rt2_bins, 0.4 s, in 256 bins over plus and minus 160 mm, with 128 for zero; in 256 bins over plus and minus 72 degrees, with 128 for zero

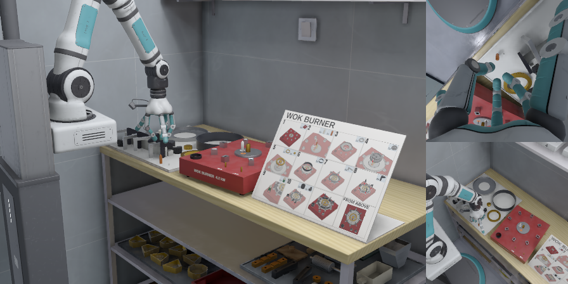R 408 81 114, 0 -1 -100, 100 1 0, 23, tips 0 -20 147, 113 -37 129, 11 16 147, -11 16 147, -113 -36 129. Base. Camera -443 -1584 626, 53 80 -28, 84 -55 -1

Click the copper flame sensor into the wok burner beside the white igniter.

0 127 129 121 128 128 127 218 128 128 128 128 128 128 128 128 128 128 128 128 128 128 128 128 128 128
